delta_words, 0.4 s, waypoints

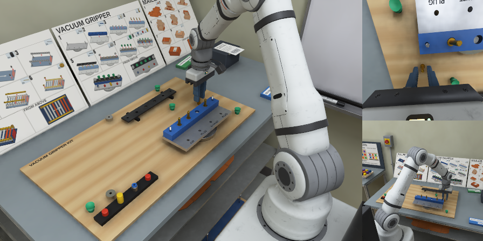R 70 634 989, 0 100 0, -63 0 -78, 22. Base. Camera 680, 0 60 80, 100 -1 0

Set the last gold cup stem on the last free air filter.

R down 2 tipaway 0 close 22 B500500500
